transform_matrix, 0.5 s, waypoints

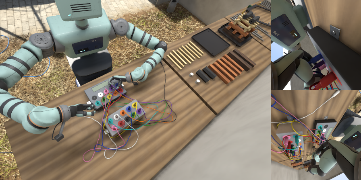R 592 -108 1030, 41 91 -10, -68 24 -70, 10, tips 14 23 90, 15 56 91, 6 36 62. L 441 17 885, 37 -86 -35, 92 40 -1, 6, tips 15 -26 90, 15 -51 91, 5 -37 62. Base. Camera 796 -108 1584, -35 33 -88, 47 87 14
right matrix: 0.607 -0.678 0.414 0.592 -0.353 0.237 0.905 -0.108 -0.712 -0.696 -0.095 1.030; gripper: 0.010; thumb: 0.014 0.023 0.090; index: 0.015 0.056 0.091; middle: 0.006 0.036 0.062
left matrix: -0.151 0.917 0.370 0.441 0.320 0.400 -0.859 0.017 -0.935 -0.011 -0.354 0.885; gripper: 0.006; thumb: 0.015 -0.026 0.090; index: 0.015 -0.051 0.091; middle: 0.005 -0.037 0.062
base: 0.000 0.000 0.000

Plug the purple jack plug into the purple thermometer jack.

right matrix: 0.607 -0.678 0.414 0.592 -0.353 0.236 0.905 -0.108 -0.712 -0.696 -0.096 1.030; gripper: 0.011; index: 0.014 0.056 0.091
left matrix: -0.151 0.917 0.369 0.441 0.322 0.398 -0.859 0.017 -0.935 -0.011 -0.355 0.885; gripper: 0.000; thumb: 0.016 -0.040 0.083; index: 0.019 -0.035 0.083; middle: 0.005 -0.037 0.060
